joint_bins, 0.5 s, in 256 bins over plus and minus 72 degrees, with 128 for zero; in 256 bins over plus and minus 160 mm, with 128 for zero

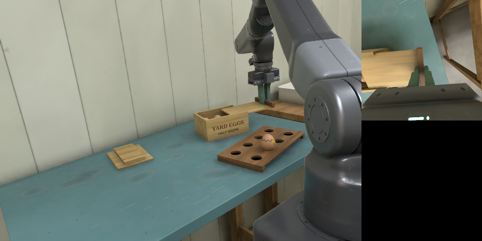R joints 34 64 45 -1 70 -17, 597 -445 88, 1 -2 -100, -29 -96 1, 13. Torso joints 515. Base. Camera -143 460 405, 79 -53 -30, -59 -80 -11

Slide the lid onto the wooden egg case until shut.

118 123 139 128 122 138 0 128 128 128 128
